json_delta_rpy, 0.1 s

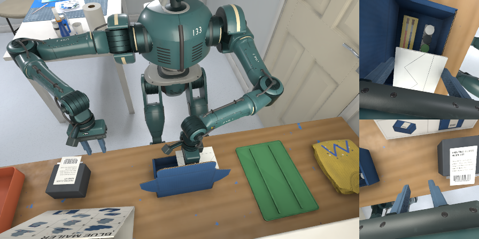R 391 -351 911, 19 1 -98, -1 -100 -1, 40. L 458 -35 849, -1 -7 -100, -100 1 1, 99. Base. Camera 820 -127 1576, -61 11 -79, 18 98 0

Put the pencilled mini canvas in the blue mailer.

{"left": {"position": {"x": 0.6, "y": -18.4, "z": -0.5}, "rotation": {"roll": -0.8, "pitch": 0.0, "yaw": 0.0}, "grip": 0.78}}
